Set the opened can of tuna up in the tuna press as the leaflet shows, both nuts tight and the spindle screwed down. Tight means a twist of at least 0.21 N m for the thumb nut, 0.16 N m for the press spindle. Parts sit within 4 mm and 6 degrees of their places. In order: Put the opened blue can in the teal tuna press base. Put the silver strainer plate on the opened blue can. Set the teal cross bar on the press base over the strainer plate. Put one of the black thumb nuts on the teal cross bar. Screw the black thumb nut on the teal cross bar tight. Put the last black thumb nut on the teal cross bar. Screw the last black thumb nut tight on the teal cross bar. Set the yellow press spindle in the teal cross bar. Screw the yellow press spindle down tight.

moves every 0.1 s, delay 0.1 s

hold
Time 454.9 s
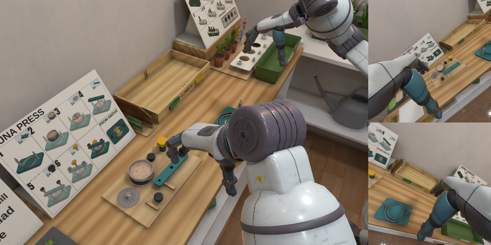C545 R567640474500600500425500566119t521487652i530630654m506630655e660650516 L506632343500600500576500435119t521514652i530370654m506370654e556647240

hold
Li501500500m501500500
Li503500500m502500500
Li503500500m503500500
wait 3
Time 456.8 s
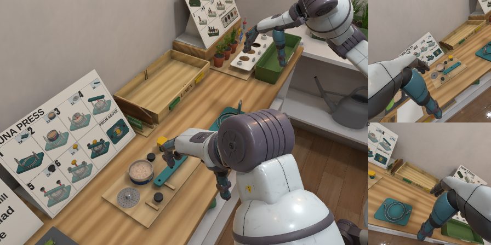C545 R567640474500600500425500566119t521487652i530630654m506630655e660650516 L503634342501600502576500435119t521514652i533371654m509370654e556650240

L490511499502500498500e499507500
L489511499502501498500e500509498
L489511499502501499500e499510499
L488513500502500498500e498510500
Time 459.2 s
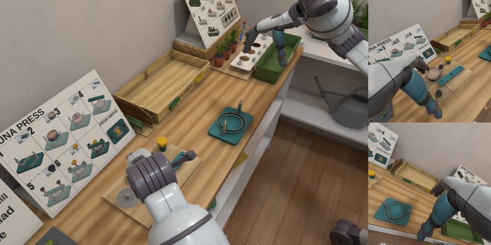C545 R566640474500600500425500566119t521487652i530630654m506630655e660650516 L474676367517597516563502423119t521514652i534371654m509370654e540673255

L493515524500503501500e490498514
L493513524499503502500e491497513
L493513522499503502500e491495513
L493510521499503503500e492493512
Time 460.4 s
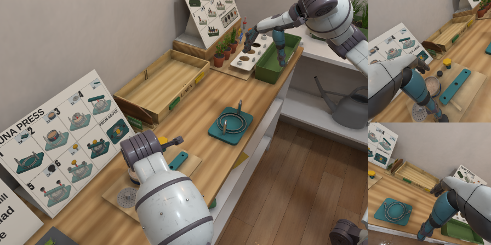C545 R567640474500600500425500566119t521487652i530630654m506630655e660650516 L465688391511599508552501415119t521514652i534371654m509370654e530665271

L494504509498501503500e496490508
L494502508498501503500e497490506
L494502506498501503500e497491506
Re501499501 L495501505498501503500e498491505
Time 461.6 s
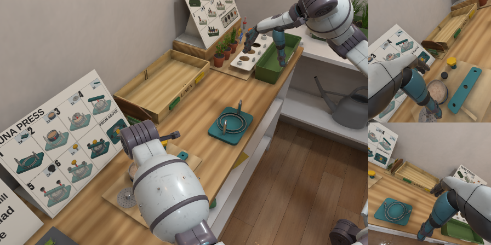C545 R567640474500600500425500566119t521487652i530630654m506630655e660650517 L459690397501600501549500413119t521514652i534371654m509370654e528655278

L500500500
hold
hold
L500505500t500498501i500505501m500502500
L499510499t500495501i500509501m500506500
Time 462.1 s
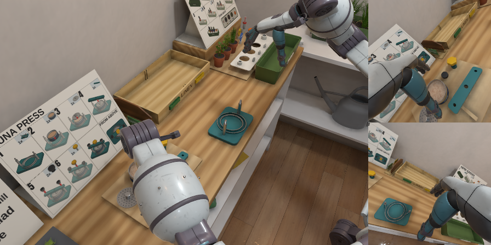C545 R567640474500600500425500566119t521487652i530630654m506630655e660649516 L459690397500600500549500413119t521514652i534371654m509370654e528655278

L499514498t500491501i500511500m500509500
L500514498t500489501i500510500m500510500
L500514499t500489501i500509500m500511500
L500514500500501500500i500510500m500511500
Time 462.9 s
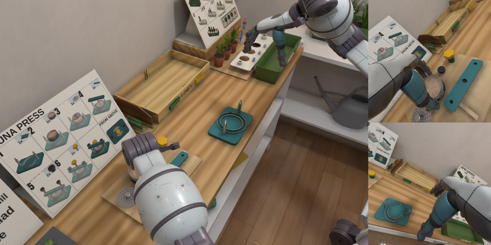C545 R567640474500600500425500566119t521487652i530630654m506630655e660649517 L458702397500600500548500412084t522497654i534393655m509392654e528659277

L500507500t500497501i500502500m500503500
L500506500t500491501i499507500m500507499
L500504500t501484501i499510500m499510499
Lt501483500i499510500m500509499
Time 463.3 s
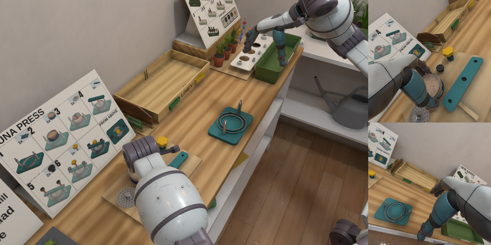C545 R567640474500600500425500566119t521487652i530630654m506630655e660649516 L458704397500600500548500412077t522492654i534395655m509394654e528659276

Li499508500
Lt501481499i499512500m500511499
Li499511499
hold
R501500501 L500501499t501483499m500510499
R511499506e519492506 L500493499t500485499i500509499m500509499e500500500
R524498513e541481511 L501481500t500487500i500508500m500507499e501493501
R541496522e567470514 L505460504t500488500i500506500m500505499
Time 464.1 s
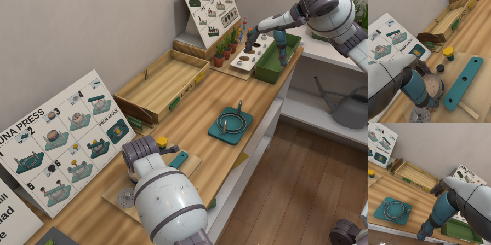C545 R569640476501600500425500566119t521487652i530630654m506630655e662648517 L458703396500600500548500412075t521493654i534397654m509396654e528659276

R553495529e584467512 L513445509t500491500i499504500m500504500
R559494532e591472508 L527448519t500493500i499503500m500503500
R559495533e579491505 L540465529
R556495532e567507504 L547480537t501494500
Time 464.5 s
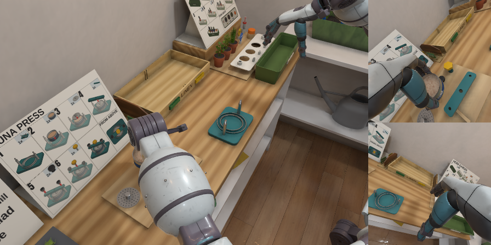C545 R587638486500600501425500566119t521487652i530630654m506630655e693636522 L464686400500600500548500412076t521493654i534397655m509396655e528653278

R555496533e560514502 L550490539t501493500
R556496532e558515499 L552493539
R557495532e556515496 L553492539500501500500
R555496529e552516494 L553492539
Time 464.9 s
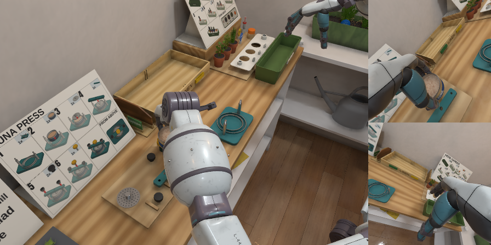C545 R610637499500600500425500566119t521486652i530630654m506630655e720641523 L484680415500600500548500412077t522493653i534397655m509396655e526648284

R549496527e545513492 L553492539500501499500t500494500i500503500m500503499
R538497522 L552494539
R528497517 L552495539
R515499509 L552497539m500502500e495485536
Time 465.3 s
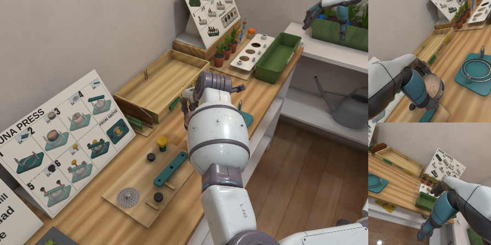C545 R632635510499600500425500566119t521486652i530630654m506630655e740647520 L508677434500600500547500412077t522494653i534397655m509396654e524642295

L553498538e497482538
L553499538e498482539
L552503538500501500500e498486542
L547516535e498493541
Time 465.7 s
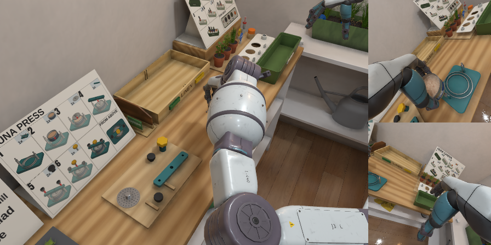C545 R634635512500600500425500566119t521486652i530630654m506630655e743648519 L530677449500600500547500412077t521493653i534397655m509395654e522636311

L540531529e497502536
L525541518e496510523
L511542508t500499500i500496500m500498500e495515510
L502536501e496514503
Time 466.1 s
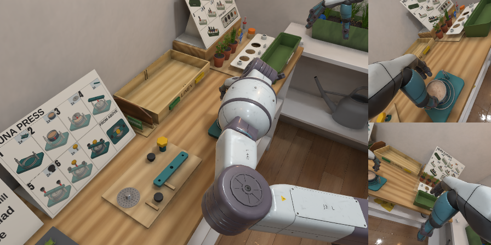C545 R635635512500600500425500566119t521486652i530630654m506630655e743648519 L544689460500600499547499412069t522488653i534399655m509397654e521635326

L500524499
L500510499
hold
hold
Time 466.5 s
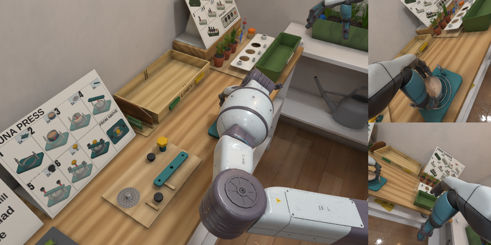C545 R634635512500600500425500566119t521486652i530630654m506630655e743648519 L544697460500600500547500412076t522490653i534395655m509393654e520639326

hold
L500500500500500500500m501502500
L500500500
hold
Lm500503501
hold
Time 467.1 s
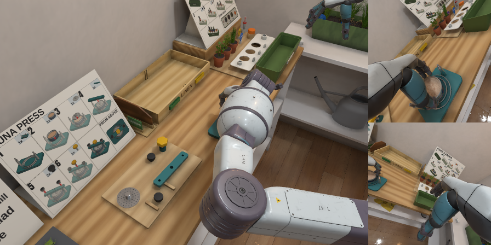C545 R634635512500600500425500566119t521486652i530630654m506630655e743648519 L544697460499600500547500412076t521491653i534395655m509393654e520639326

L500501500499500501500t500502500i500497500m500500501
L499501500497500504500t499506500i500493500m500495500
L499501500495500506500t499510500i500491500m500491500
L499501500493500508500t500508500m500491499
L500502500494500508500t500503500m500496499
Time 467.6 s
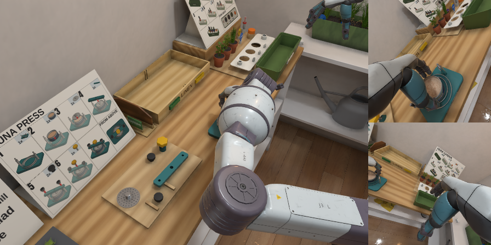C545 R634635512500600500425500566119t521486652i530630654m506630655e743648519 L544697460495600497547499412088t521496653i534388655m509388655e520638329

L500507500496500506500
L499511499
L498511499499500501500e500500502
L499509499
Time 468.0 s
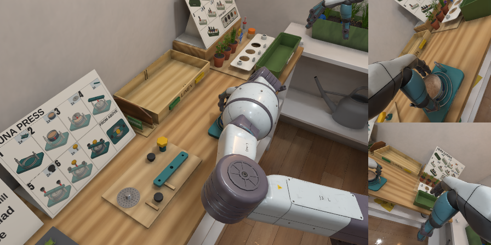C545 R635635512500600500425500566119t521486652i530630654m506630655e743648519 L543700460487599491547498412094t521499653i534385655m509384654e521636333

hold
hold
hold
hold
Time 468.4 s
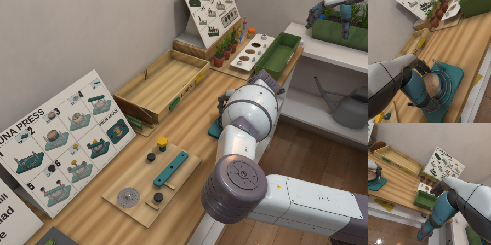C545 R634635512500600500425500566119t521486652i530630654m506630655e743648519 L543702459487599490547498412094t521499653i534385655m509384654e521636333

Lt500498500i500502500m500503500
Lt500495500i500504500m500505500
Lt500492500i500504500m500505500
Lt500496500i500505500m500505500
Lt500496500i500505500m500505500
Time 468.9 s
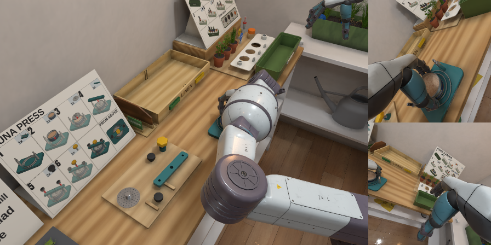C545 R634635512500600500425500566119t521486652i530630654m506630655e743648519 L543702459487599490547498412084t521494653i534389655m509389654e521636333

Lt500497500i500505500m500504500
Lt500496500i500501500m500502500
Lt501488500i499504500m500506500
Lt501479499i499509500m499510499
hold
Li500510500m500511499
L499500500t500485499i500508500m500509499
Lt500488499i500506500m500507499
Lt500490500i499505500
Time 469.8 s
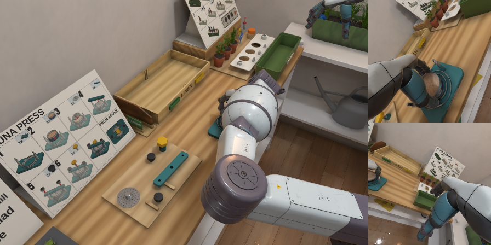C545 R634635512500600500425500566119t521486652i530630654m506630655e743648519 L543702459487599490547498412075t522490653i534394655m509393654e521636333

Lt499491500i499504500m500505500
Lt499489500i499505500m500506500
L500499500501500498500t500482499i499508500m500509499
L499497500503500496500t500479498i499510499m500511498
L499495500505500493500
L499494500506500492500
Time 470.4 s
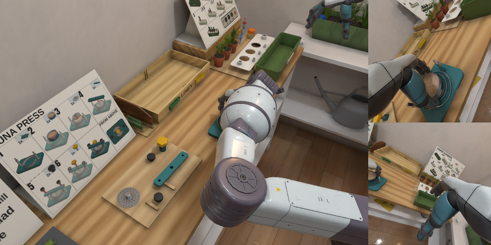C545 R634635512500600500425500566119t521486652i530630654m506630655e743648519 L543702460489599492547498412075t521490653i534395655m509394655e521637332

L500495500505500492500t501481499i499508500m500510499
L500497501504500494500t500484499i500507500m500509499
Lt500485499i500506500m500508499
L500499500501499499500t500486499
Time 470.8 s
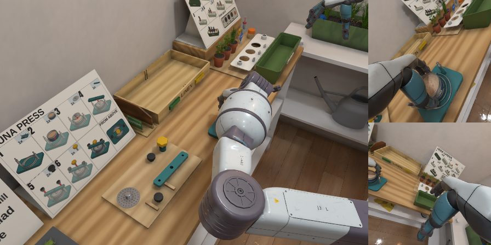C545 R634635512500600500425500566119t521486652i530630654m506630655e743648519 L543700460500600499546499411075t521490653i534395654m509394654e519641327

Li499506500m500507499
Lt500487500
hold
L501500500
L502500500t501485499
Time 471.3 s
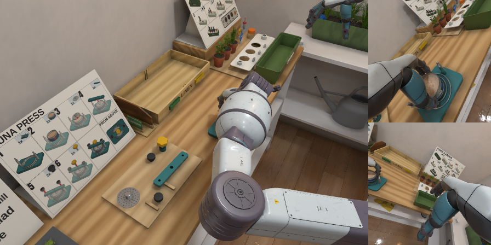C545 R634635512500600500425500566119t521486652i530630654m506630655e743648519 L543700460500600500547500412076t521490653i534395654m509394654e519641326

L502502500t501483499i499507500m500509499
L501504500
L500505500t501484499
L500504500m500508499
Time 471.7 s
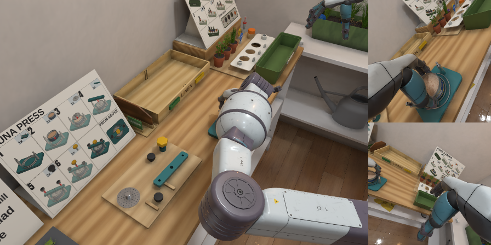C545 R634635512500600500425500566119t521486652i530630654m506630655e743648519 L544701460500600500547500412075t521490653i534394655m509394654e519641327

L500504500t501485499
L500505500
L500505500
L500504500t501486500i499506500
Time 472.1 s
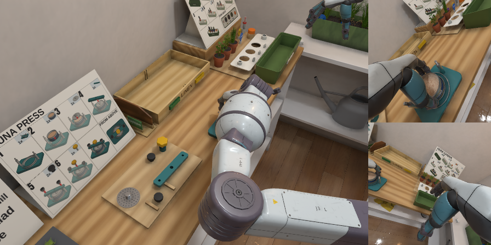C545 R634635512500600500425500566119t521486652i530630654m506630655e743648519 L544703460500600500547500412075t521490653i534395655m509394654e519642327

hold
Lm500507499
Lt500485499m500508499
Lt500483499i500507500
L500500500500500500500m500509499
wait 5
L500500500500499500500t500490500i499504500m500505500
L500500500500497500500t500498500i500501500m500501500
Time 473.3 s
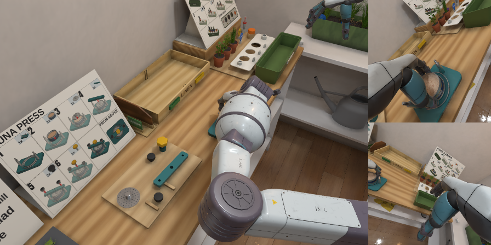C545 R634635512500600500425500566119t521486652i530630654m506630655e743648519 L544703460500600500547500412075t521490653i534395655m509394654e519643327

L500499500500497500500t500501500i500499500m500499500
L500498500
L500497500t500501500i500499500m500499500
L500494500i500499500m500499500
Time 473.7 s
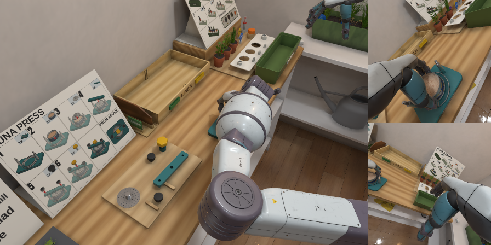C545 R634635512500600500425500566119t521486652i530630654m506630655e743648519 L544703460500600500550500413079t521492653i534393655m509392654e519643327

L500489500t500504500i500496500m500496500
L500483500t501508500i500492500m500493500
L500479500t501508500i500492500m500493500
L500478500t501505500
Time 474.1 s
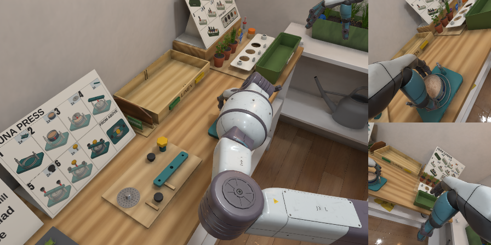C545 R634635512500600500425500566119t521486652i530630654m506630655e743648519 L544700460500600500550500413084t521495653i534390655m509390654e519641327

L500485500t500501500e502491498
hold
hold
hold
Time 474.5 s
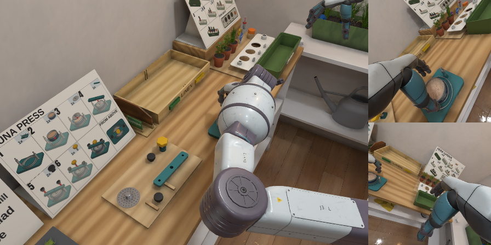C545 R634635512500600500425500566119t521486652i530630654m506630655e743648519 L544693460500600500550500413096t521501653i534384655m509384654e520638326

Li499500500
L500498500t500498500i499502500m500502500
L500487500t500495500i500505500m500505500
L497475498t500492500i500508500m500509500
